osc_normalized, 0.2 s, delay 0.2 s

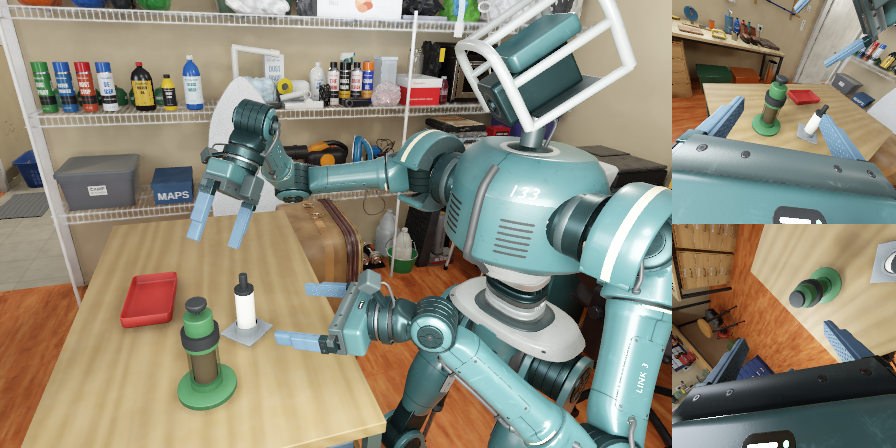R 552 -209 314, 49 22 -84, -71 -46 -53, 105. L 482 -59 228, 57 -80 -17, -80 -59 10, 105. Base. Camera 745 405 628, -53 -74 -42, -82 57 2

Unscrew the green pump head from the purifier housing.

[0.081, 0.013, -0.140, -0.037, 0.220, -0.243, -0.91, 0.119, -0.164, -0.207, 0.031, -0.025, 0.019, -0.91, 0.000, 0.000, 0.000]
